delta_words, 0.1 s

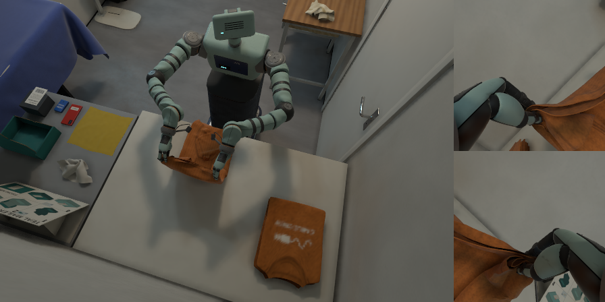R -261 1068 450, -14 90 -42, -29 -44 -85, 0, tips 13 30 105, 17 42 105, 2 42 105. L -37 1067 373, -15 90 -42, 28 45 85, 0, tips 13 -30 106, 18 -42 106, 6 -43 106. Base. Camera 1315, 1 91 42, 100 -1 0

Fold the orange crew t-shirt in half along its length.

R left 4 down 7 near 11 tipaway 0t503528487i498482491m502493496 L left 3 down 7 near 10 tipright 1 close 1t502469486i498518491m498509495
